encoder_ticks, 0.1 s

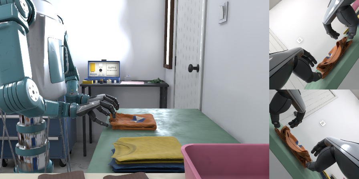R joints 20 29 -90 102 -74 -83 98, 366 -82 823, 76 -5 -64, 64 14 75, 33, tips 15 23 125, 21 71 126, 4 71 125. L joints 13 31 -79 102 -80 -67 99, 373 71 823, 76 -5 -64, -62 21 -76, 32, tips 15 -23 125, 21 -71 125, 4 -71 125. Torso joints 348. Base. Camera 443 -1030 1097, 3 99 -15, 100 -3 1
2273,2373,1025,3204,1210,1109,3165,33,15,23,125,21,71,126,4,71,125,2199,2396,1144,3212,1142,1286,3169,32,15,-23,125,21,-71,125,4,-71,125,348,0,0,2048

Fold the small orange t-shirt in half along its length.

2276,2382,1029,3226,1232,1124,3158,37,15,21,125,21,72,126,4,72,125,2197,2403,1147,3229,1162,1294,3161,37,15,-21,125,21,-73,125,4,-73,125,348,0,0,2048
